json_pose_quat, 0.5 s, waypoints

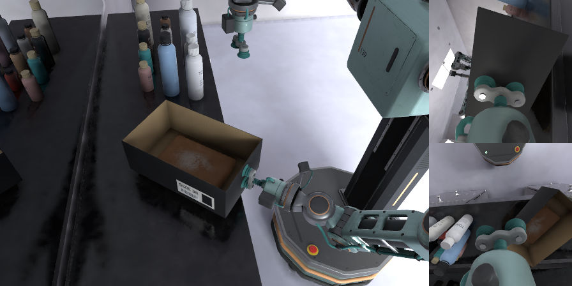R 503 -33 1140, 0 -1 -100, -17 98 -1, 40. L 529 222 940, 77 -63 -5, -4 3 -100, 0. Camera 674 704 1610, -9 -67 -74, -99 14 0
{"right": {"position": [0.503, -0.033, 1.140], "rotation": [0.001, 0.087, -0.996, 0.003], "gripper": 0.040}, "left": {"position": [0.529, 0.222, 0.940], "rotation": [0.295, -0.310, 0.656, -0.622], "gripper": 0.000}}

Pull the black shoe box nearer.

{"right": {"position": [0.567, 0.049, 1.056], "rotation": [-0.004, 0.190, -0.982, 0.005]}, "left": {"position": [0.517, 0.214, 0.939], "rotation": [0.179, -0.182, 0.698, -0.669]}}
